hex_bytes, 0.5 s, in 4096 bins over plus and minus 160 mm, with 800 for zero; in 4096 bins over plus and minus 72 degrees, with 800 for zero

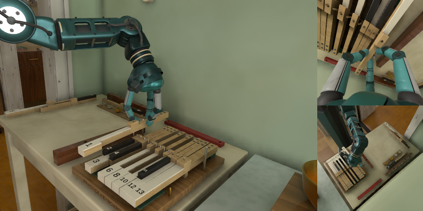R -20 263 626, 4 100 2, -74 1 67, 23, tips 0 -12 154, 21 12 153, -21 12 153. Base. Camera 358, 2 33 94, 100 -6 0

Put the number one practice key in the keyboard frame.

803812852800800800F11800800800800800800800800800800800800
